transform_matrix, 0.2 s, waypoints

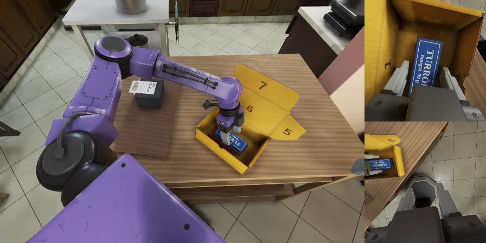R 382 -163 1164, 21 3 -98, 2 -100 -3, 46. L 471 101 885, -2 -34 -94, -100 5 0, 65. Base. Head 40 56. Camera 104 46 1453, 43 35 -83, 64 -77 0
right matrix: 0.977 0.024 0.212 0.382 0.018 -0.999 0.030 -0.163 0.212 -0.026 -0.977 1.164; gripper: 0.046
left matrix: -0.050 -0.999 -0.021 0.471 -0.937 0.054 -0.344 0.101 0.345 0.002 -0.939 0.885; gripper: 0.065
base: 0.000 0.000 0.000
head: 0.693 0.981

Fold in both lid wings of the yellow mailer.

right matrix: 0.955 0.161 0.249 0.409 0.112 -0.974 0.198 -0.159 0.274 -0.161 -0.948 1.120
left matrix: -0.046 -0.999 -0.015 0.472 -0.939 0.048 -0.342 0.115 0.342 -0.001 -0.940 0.938
base: 0.000 0.000 -0.001
